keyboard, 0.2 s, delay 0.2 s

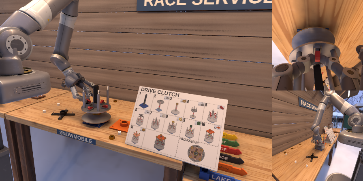R -290 356 1042, 54 84 -7, 36 -16 92, 7, tips 0 -17 176, 30 97 176, 0 14 177, -30 96 176. Base. Camera 496, 1 27 96, 100 -5 0

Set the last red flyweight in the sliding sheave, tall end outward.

> f4 s1 x7
